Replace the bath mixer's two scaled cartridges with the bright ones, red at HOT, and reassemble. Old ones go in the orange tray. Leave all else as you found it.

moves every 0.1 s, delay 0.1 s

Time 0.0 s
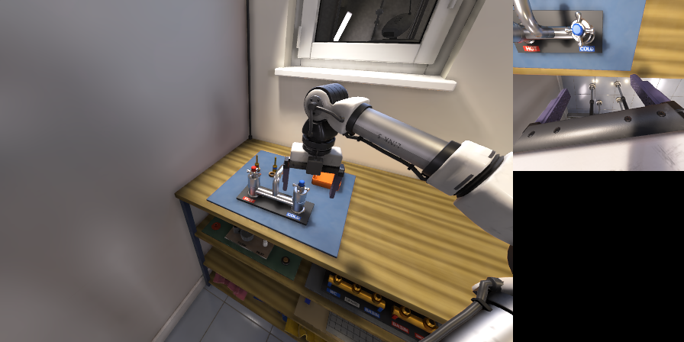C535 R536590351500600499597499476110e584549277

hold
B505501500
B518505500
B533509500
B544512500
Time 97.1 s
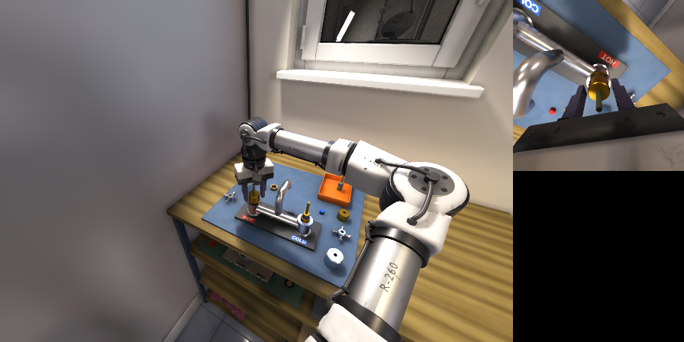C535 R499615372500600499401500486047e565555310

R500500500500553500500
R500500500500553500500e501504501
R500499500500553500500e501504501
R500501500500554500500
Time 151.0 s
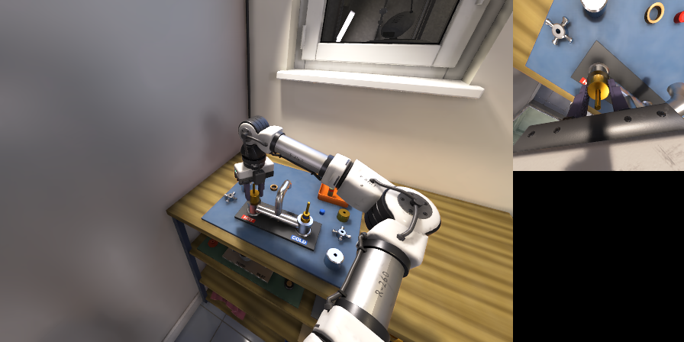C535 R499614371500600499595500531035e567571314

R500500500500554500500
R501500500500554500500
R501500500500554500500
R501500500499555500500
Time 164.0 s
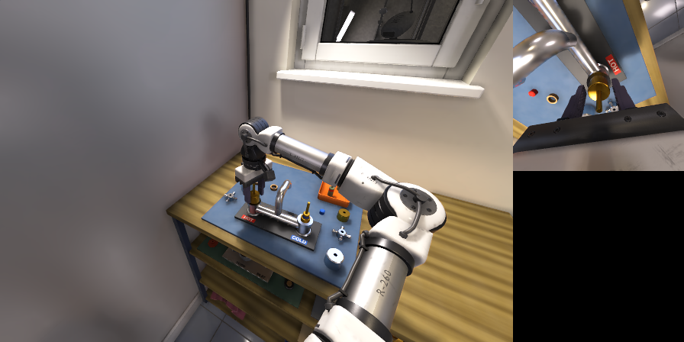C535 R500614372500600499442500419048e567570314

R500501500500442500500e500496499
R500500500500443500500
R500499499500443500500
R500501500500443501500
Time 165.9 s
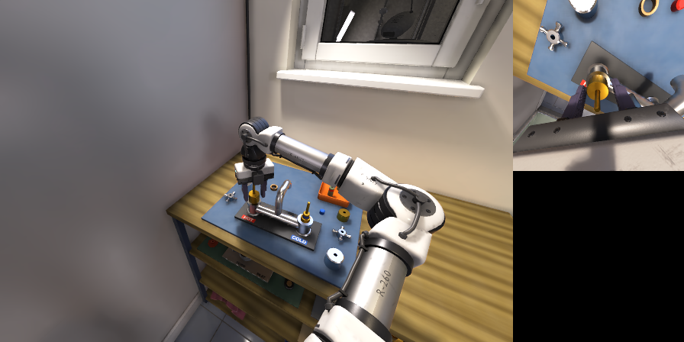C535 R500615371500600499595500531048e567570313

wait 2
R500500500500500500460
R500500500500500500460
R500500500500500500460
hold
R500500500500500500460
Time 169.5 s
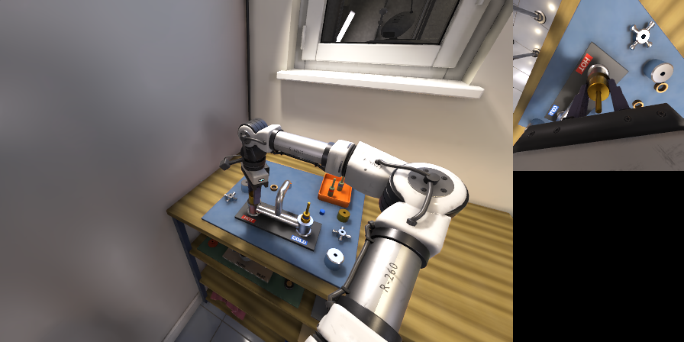C535 R499615371500600499480501598036e565557310

R501500500500542500500
R501500500500535500500
R501500500500525500500
R501500500500513500500
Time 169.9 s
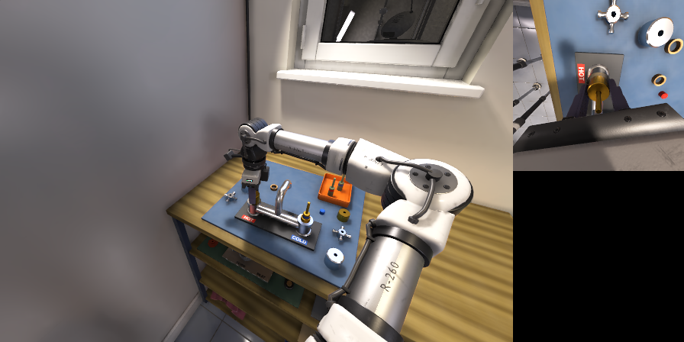C535 R499615372500600499528501596036e564553309

R500500500500506500500
hold
hold
R500500500500502500523
hold
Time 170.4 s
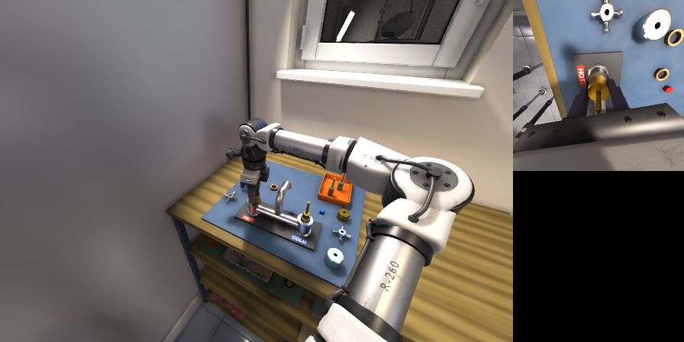C535 R499615372500600499529501596036e564553309

hold
hold
hold
hold
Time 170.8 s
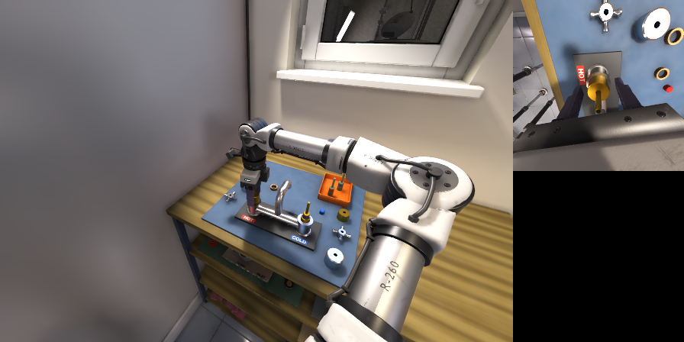C535 R499615372500600499531501595059e564553309

R500495500500499500500
R500486500500495500500
R500474500500490500500
R500462500500487500500
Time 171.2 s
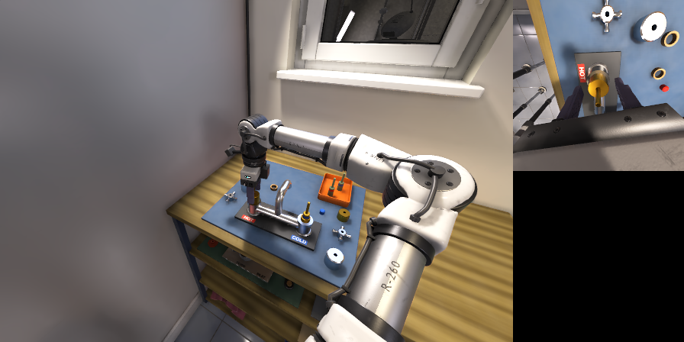C535 R499607372500600499521501598059e564551309

R499458502500486500500
R498464507500486500500e491493505
R495477518500485500500
R493491531500485500500
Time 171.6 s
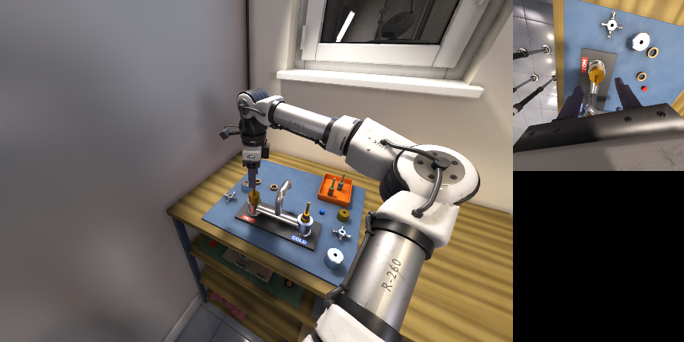C535 R498595375500600499503501600059e560548311

R490503540500485500500
R489512545500486500500
R489521545500486499500
R490531541501485499500
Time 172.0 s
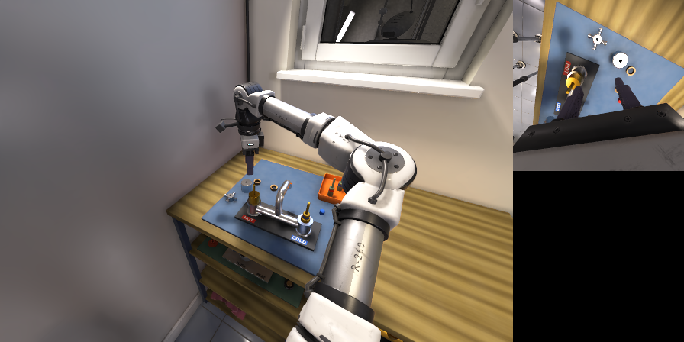C535 R493600395500600498479502598059e547554322

R492539533501485500500
R495544524501486500500
R497542515501487500500
R498533506501489500500
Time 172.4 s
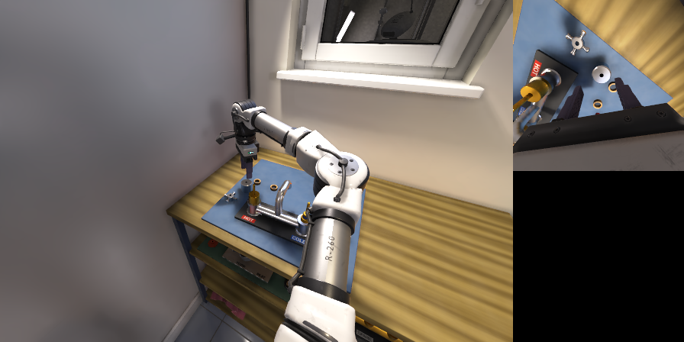C535 R491616404500600499461501592059e541564329

R500520502501492500500
R500509500
R500502500
R500500500
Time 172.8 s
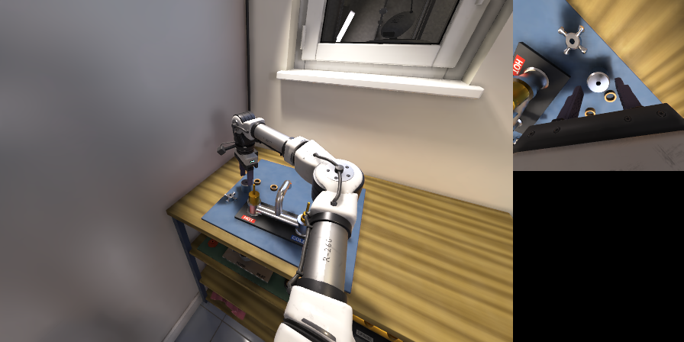C535 R491621404500600500455501589059e541566329

hold
R500503500
R500508499
R501513499
R501516500
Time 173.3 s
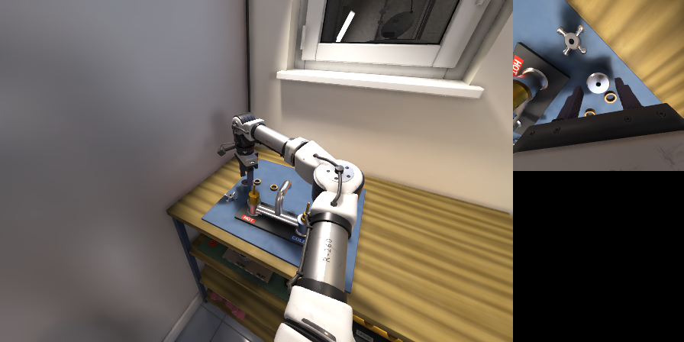C535 R491624404500600499455501589059e542568329

R500515501
R500512500
R500507500
R500503500
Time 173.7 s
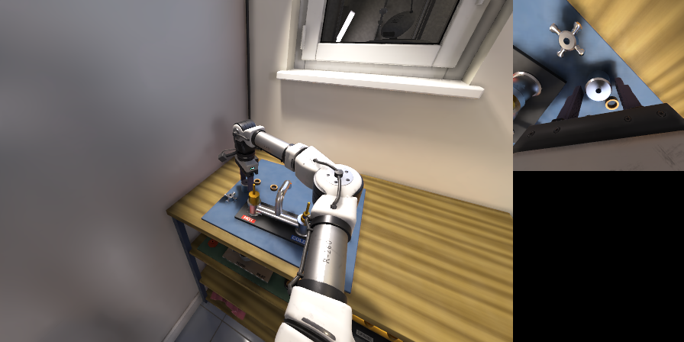C535 R492629404500600499455501589059e543570330

hold
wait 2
R500500500500500500460
R500500500500500500460
R499500500500500500460
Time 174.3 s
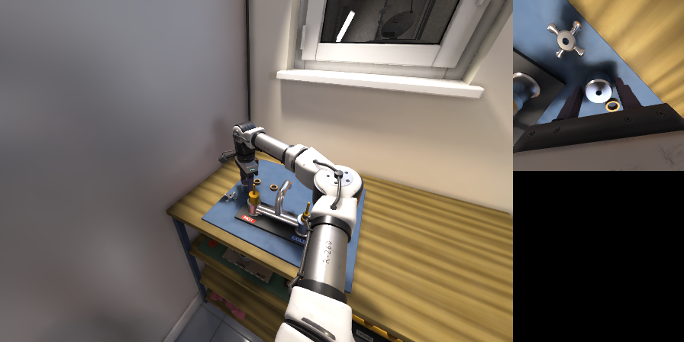C535 R491629404500600500455501589059e542570330

hold
R500500500500500500460
R501500500500500500490
R500495500500498500490
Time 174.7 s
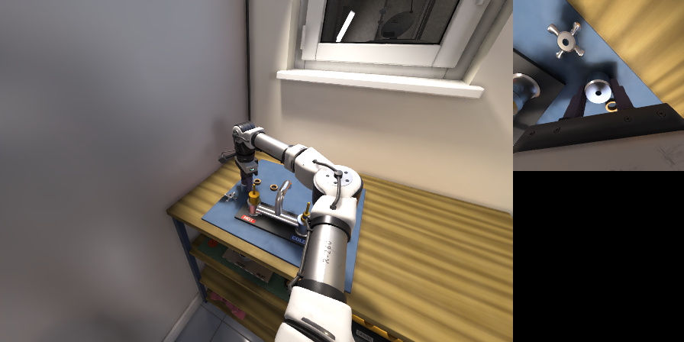C535 R491629404500600499455501589044e542570330

R500486500500494500490
R500473497500490500500
R502461493500488500500
R503454487500486500500
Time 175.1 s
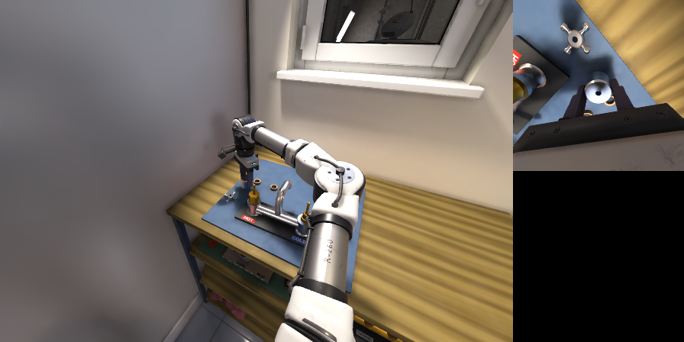C535 R492616402500600500442500582044e543565329

R505453480500485500500
R507457473499485500500
R508462466499486500500
R509467462499486500500e524485479
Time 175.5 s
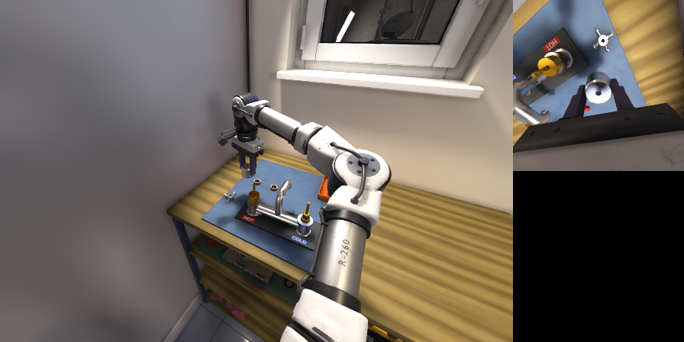C535 R494601392500600500428501569044e549556322

R511471458500485500500e527489477
R510480460500485500500
R509491465499485500500
R506505475499485500500
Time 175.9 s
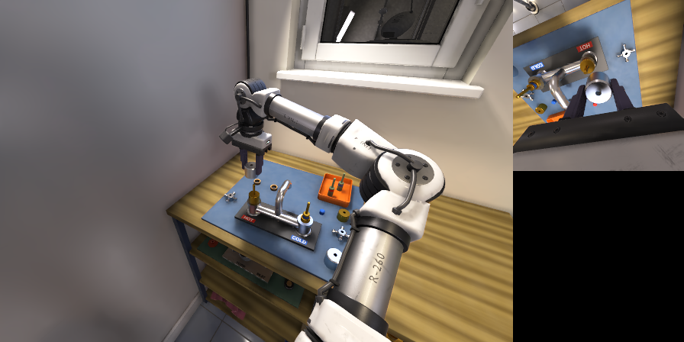C535 R499592374501600500413501549044e560552313

R504520486499486500500
R502528494499487500500
R500527498500489500500
R500519500500492500500
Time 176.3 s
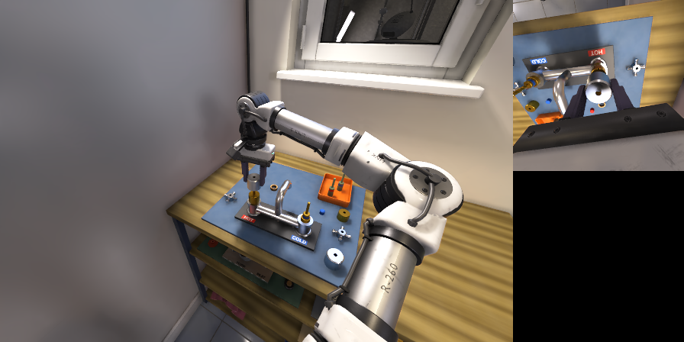C535 R499602371501600499406501533044e564558311

R500508500
R500502500
hold
hold
R500502500
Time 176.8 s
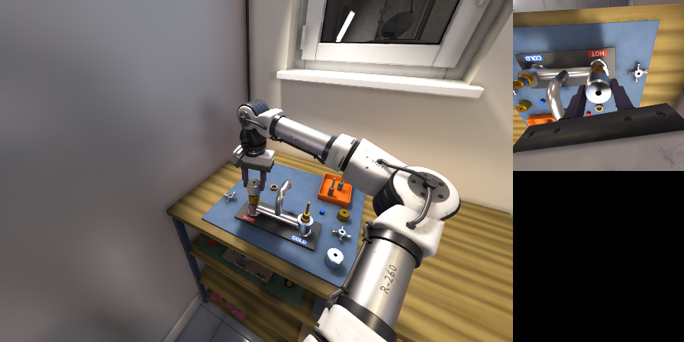C535 R499603372501600499405501531044e565559312

R500504500
R500507500
R500509500
R500512500
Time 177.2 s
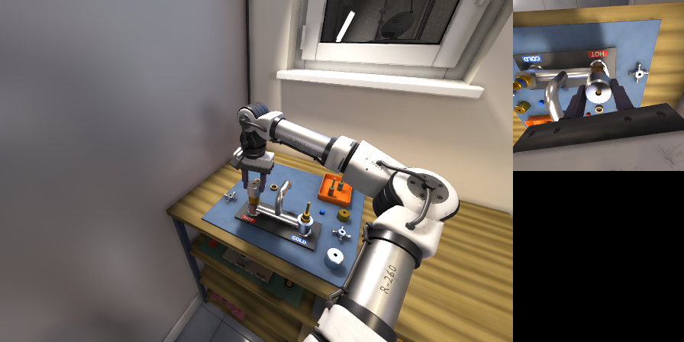C535 R499606372501600499405501531044e565560312

R501515500
R501516500
R500515500
R500512500
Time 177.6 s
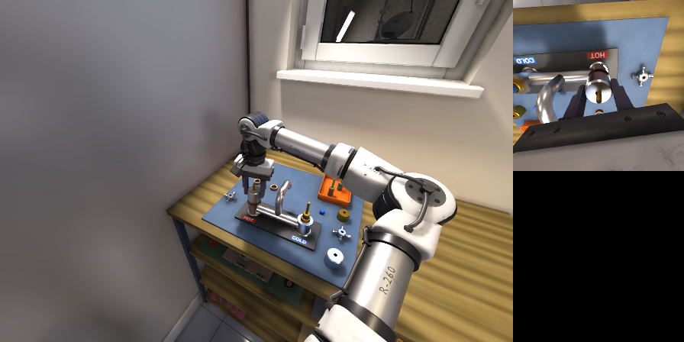C535 R499613372501600499405501531044e566563312

R500508500
hold
hold
R500502500500500500515
R500501500
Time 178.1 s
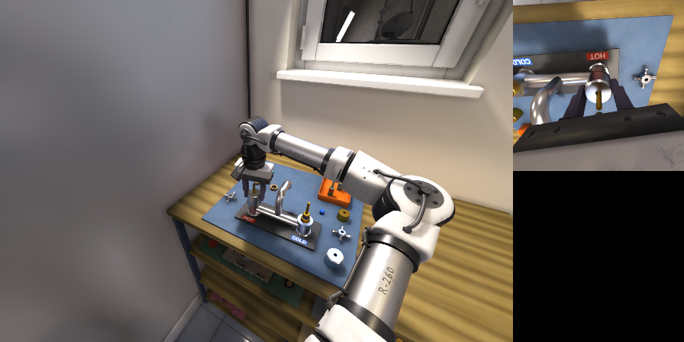C535 R500614372501600499405501531044e566564312

hold
hold
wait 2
R500495500500498500500
R500486500500496500500
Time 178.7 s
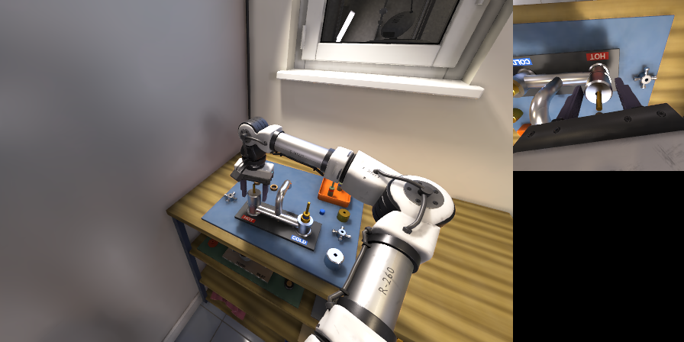C535 R500614371501600499405501531059e566564312

R500475500500493500500
R500464500500490500500
R497462502500488500500
R494469505500488500500
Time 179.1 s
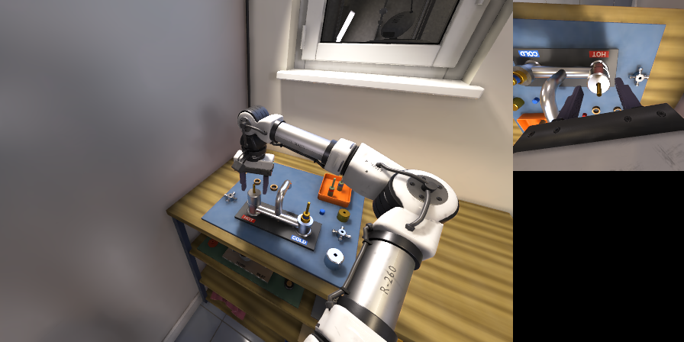C535 R499600372501600500402501518059e564558312

R486482511500488500500
R476495519500488500500
R468506524500488500500
R465516527500489500500
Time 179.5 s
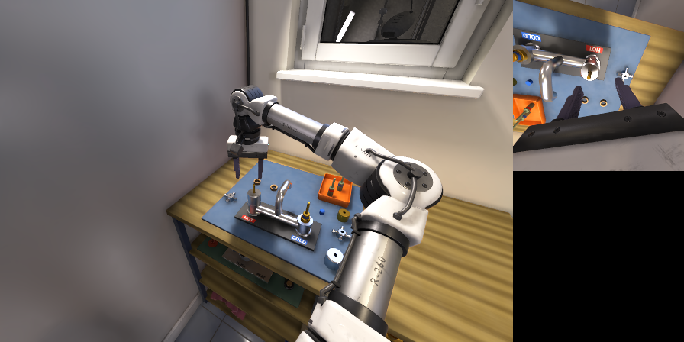C535 R492596378500600499400501502059e554557319

R467526525500489500500
R473536521500488500500e477523520
R481543515501488501500
R488546510501489501500
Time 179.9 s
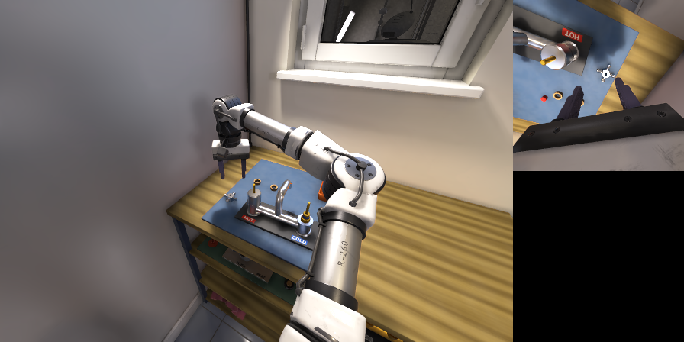C535 R479611388500600499402500483059e544565328

R493541505501489500500
R497531502500491500500
R499519501500494500500
R500508500
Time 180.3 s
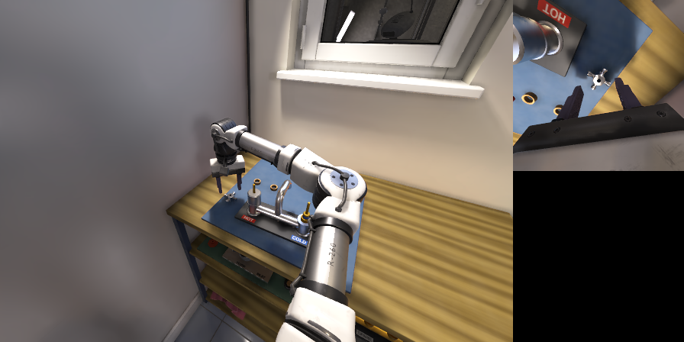C535 R477624389500600499404500471059e544572330

hold
hold
R500500500
R500503500500500500489
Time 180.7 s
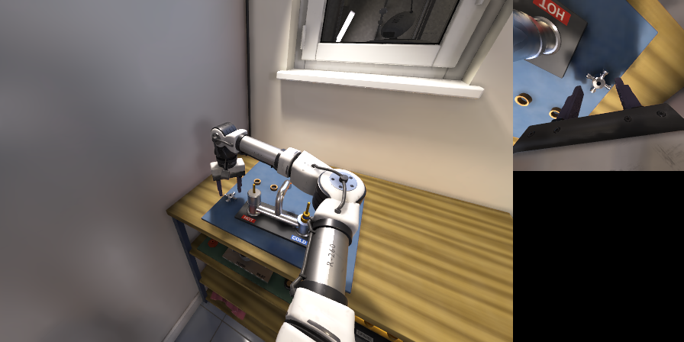C535 R477625389500600499405500470059e544573330

R500507500
R500511500
R500515500
R500514500
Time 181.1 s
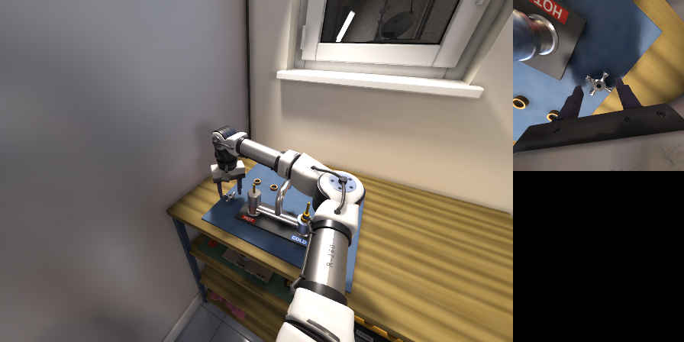C535 R477629389500600499405500470048e544575330

R500511500
R500506500
R500503500
hold
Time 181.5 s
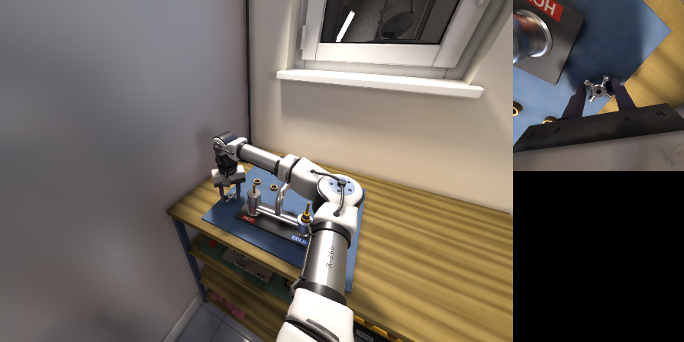C535 R477632389500600499405500470048e544576330

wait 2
R500500500500500500460
R500499500500500500460
R500499500500500500460
hold
R500500500500500500462
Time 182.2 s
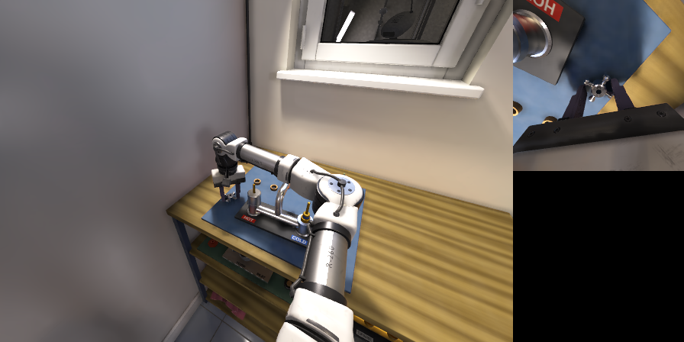C535 R477632389500600499405500470031e544576330

hold
R500495500
R500486500
R501473498
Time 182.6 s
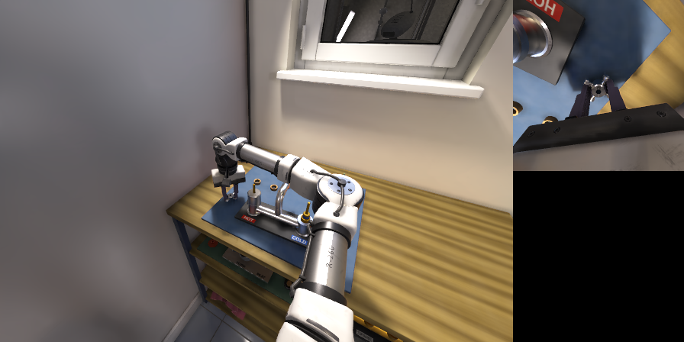C535 R477631389500600499405500470030e544575330

R504460496
R510453492
R517453488
R523456483
